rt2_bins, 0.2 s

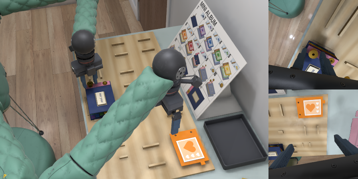R 624 -662 238, 0 0 -100, 0 -100 0, 110. L 491 -265 71, 0 0 -100, 99 10 0, 36. Camera 290 -1255 1065, 25 64 -72, 92 -39 -2

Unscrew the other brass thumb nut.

0 128 128 128 128 128 128 0 128 128 128 128 128 105 171
